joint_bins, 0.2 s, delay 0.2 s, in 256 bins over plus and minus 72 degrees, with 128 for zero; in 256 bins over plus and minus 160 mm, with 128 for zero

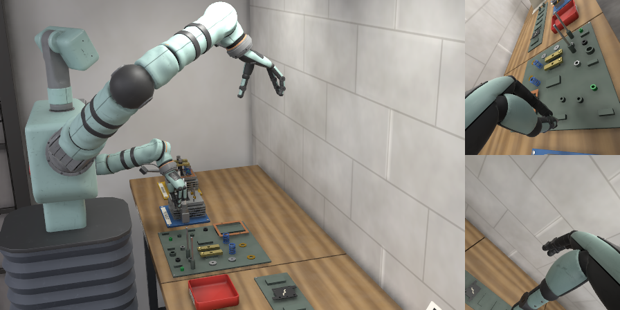R joints 130 79 -96 89 -106 95 -172, 484 -283 1465, 0 0 -100, 100 0 0, 81, tips 13 -10 103, 18 89 104, 3 90 105. L joints -2 40 -8 123 85 -88 -2, 332 232 982, 0 -2 -100, -57 82 -2, 0, tips 13 -30 105, 14 -43 106, 6 -37 57. Torso joints 406. Base. Camera 85 -1639 1756, 22 93 -30, 97 -24 -3

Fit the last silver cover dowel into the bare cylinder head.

128 128 128 128 128 128 128 255 128 128 128 128 128 128 128 128 128 125 131 135 129 126 129 139 1 128 128 128 128 128 128 128 128 128 128 128 128 128
